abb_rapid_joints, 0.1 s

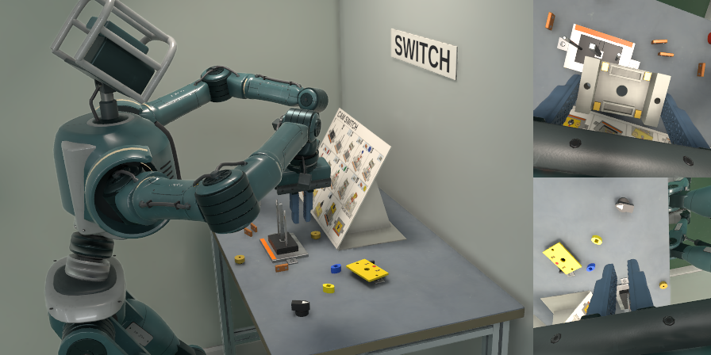R joints 118 64 -102 118 -67 88 -37, 382 -236 1023, 0 17 -98, -100 0 0, 14. L joints 106 25 -105 79 122 -96 56, 461 113 976, -34 -2 -94, -7 100 0, 88. Torso joints 347. Base. Camera 29 -1456 1586, 21 91 -35, 97 -25 -7
T_ROB_R: MoveAbsJ [118.1,64.0,-102.1,117.5,-67.2,88.1,-36.6], vmax, fine, tool0;
T_ROB_R: g_MoveTo 14.4;
T_ROB_L: MoveAbsJ [105.6,24.6,-105.1,78.7,122.0,-96.1,55.9], vmax, fine, tool0;
T_ROB_L: g_MoveTo 87.9;
Set_torso [346.6];
Set_base [0.0,0.0,0.0];

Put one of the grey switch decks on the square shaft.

T_ROB_R: MoveAbsJ [118.0,64.0,-102.2,117.6,-67.3,87.9,-36.6], vmax, fine, tool0;
T_ROB_L: MoveAbsJ [106.2,21.8,-104.8,84.1,123.5,-93.2,60.3], vmax, fine, tool0;
T_ROB_L: g_MoveTo 78.3;
Set_torso [347.6];
Set_base [-0.1,0.0,0.0];
